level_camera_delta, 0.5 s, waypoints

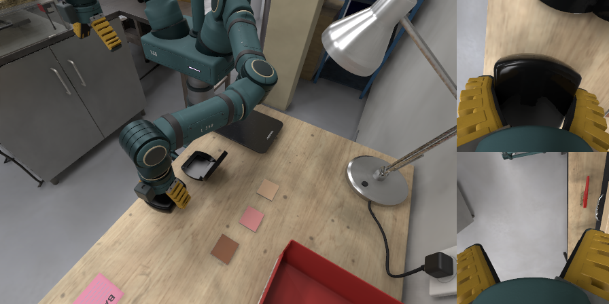R -341 306 611, 0 100 0, 85 0 -52, 87. L -142 510 262, 0 100 0, 91 0 -41, 75. Camera 560, 3 79 62, 100 -3 0

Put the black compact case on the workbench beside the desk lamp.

L631494461500513500476
